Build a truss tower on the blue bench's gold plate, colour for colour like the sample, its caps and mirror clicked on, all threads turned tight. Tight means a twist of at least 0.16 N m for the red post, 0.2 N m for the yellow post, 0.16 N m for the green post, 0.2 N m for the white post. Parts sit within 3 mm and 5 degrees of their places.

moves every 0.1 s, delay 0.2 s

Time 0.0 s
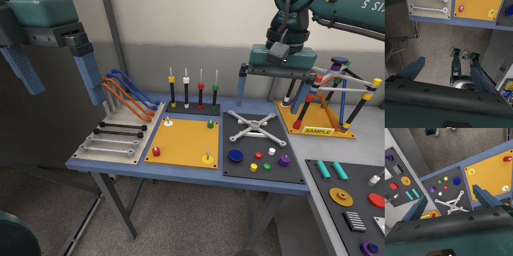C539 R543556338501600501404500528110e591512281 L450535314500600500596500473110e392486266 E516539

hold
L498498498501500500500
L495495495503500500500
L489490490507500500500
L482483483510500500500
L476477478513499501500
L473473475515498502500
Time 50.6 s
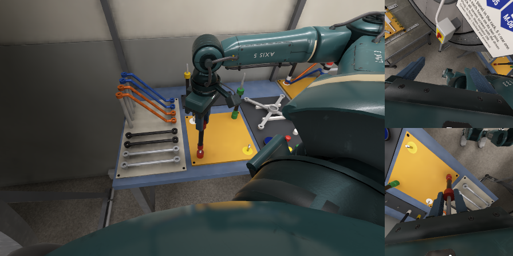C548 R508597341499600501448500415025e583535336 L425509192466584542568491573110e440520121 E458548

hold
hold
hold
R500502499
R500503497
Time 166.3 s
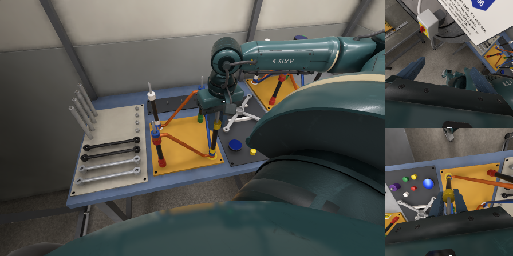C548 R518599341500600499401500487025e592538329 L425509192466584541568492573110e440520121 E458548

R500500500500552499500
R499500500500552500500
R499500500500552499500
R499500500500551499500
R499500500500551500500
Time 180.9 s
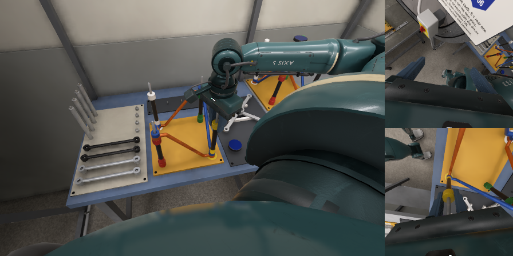C548 R518600341500600499457501591025e592539328 L425509192466584541568492573110e440520121 E458548

R498500501500555499500
R498500501500555500500
R498500502500555500500
R498500502500555500500
R498500502501555500500
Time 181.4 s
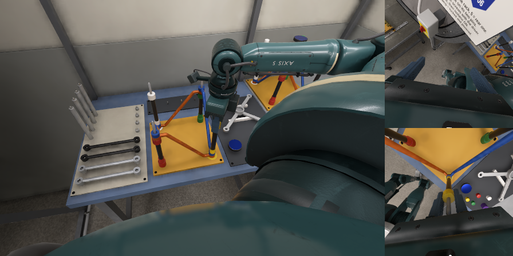C548 R518600341500600499555501583025e592539328 L425509192466584541568492573110e440520121 E458548

R498500502500554499500
R499500503500555499500
R499500503501555499500
R499500503501555499500
R500500503501554499500
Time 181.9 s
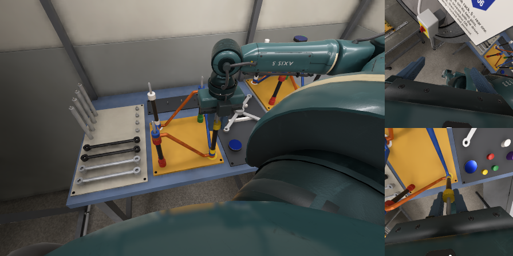C548 R518600341500600499600500496025e592540329 L425509192466584541568492573110e440520121 E458548

R500500503501553499500
R500500503500541499500
R500500503500528499500
R501500502500514499500
hold
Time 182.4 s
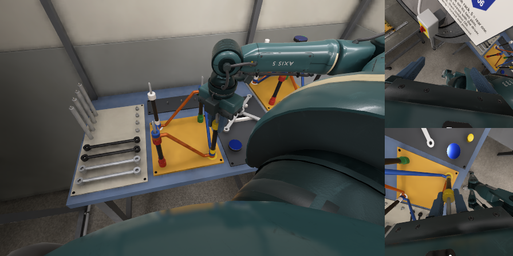C548 R518600341499600499567500425025e592540329 L425509192466584541568492573110e440520121 E458548

hold
hold
R501500502500501499516
hold
R500500501
hold
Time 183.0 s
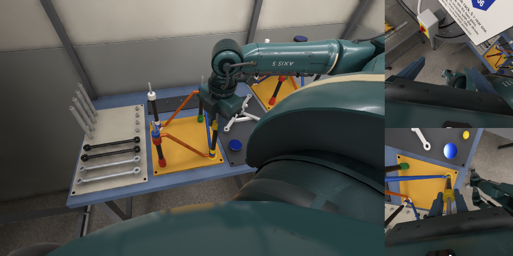C548 R518600341500600499563500423035e592540328 L425509192466584541568492573110e440520121 E458548

R500496500
R500487500
R494479494501494499500e496502505
R482475484501483499500
R469480475500470500500
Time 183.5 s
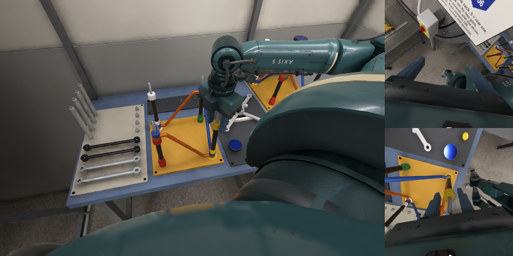C548 R518596341500600499564499423041e591540329 L425509192466584541568492573110e440520121 E458548

R458492468500459500500e448542527
R449501465500452500500e436529530
R444507468500449500500e432509528
R443512473500449500500e432496522
R442515478499449500500e433500514
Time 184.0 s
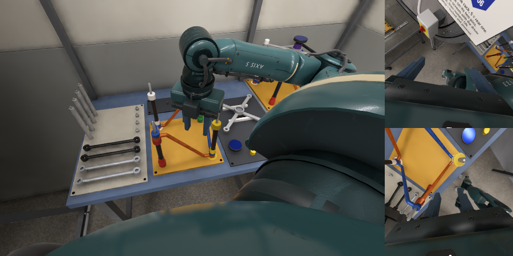C548 R497590326501600500598499481041e564554343 L425509192466584541568492573110e440520121 E458548

R441517483499449500500e436499508
R440519488499449500500e440500502
R438520493499450501500e441503495
R437521498498450501500e446505491
R437522503498451501500
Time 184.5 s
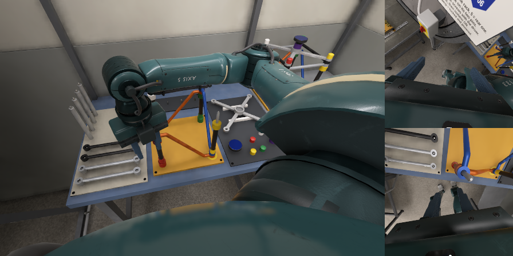C548 R465599316502600501572498570041e529554347 L425509192466584541568492573110e440520121 E458548

R438522508499452501500
R445524510499457501500
R457528510499467502500
R472529508499480502500
R488524504499491501500
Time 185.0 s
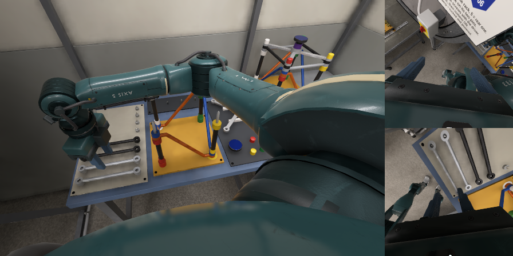C548 R434611319502600501494499600041e504555338 L425509192466584541568492573110e440520121 E458548

R497516502
R500508501
hold
R500501500
hold
